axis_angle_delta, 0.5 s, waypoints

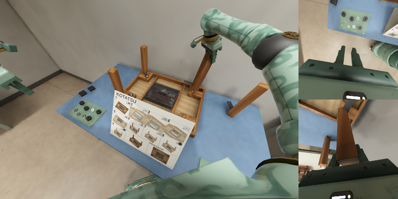R 609 -524 340, -3 -44 -90, 100 -7 0, 44. L 556 382 358, 21 5 -98, -67 -72 -18, 21. Base. Head -15 50. Camera 153 -20 640, 62 -17 -77, -26 -97 0

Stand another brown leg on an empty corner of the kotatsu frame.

right position: 1.5 -6.0 0.2; rotation: 0.00 -0.01 1.00 37.3; gripper: 3.3
left position: 0.0 0.0 0.0
base: 0.0 0.0 0.0
